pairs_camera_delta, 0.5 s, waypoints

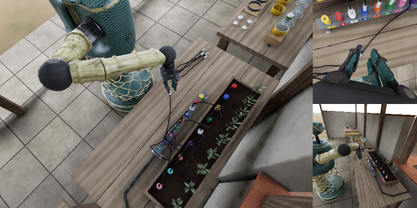R 82 -97 1085, 14 59 79, -94 34 -9, 26. Camera 1100, -5 -41 -91

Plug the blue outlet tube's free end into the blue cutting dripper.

position x=+4 y=-38 z=+14 rotation rx=+14.5 ry=+7.3 rz=+21.9
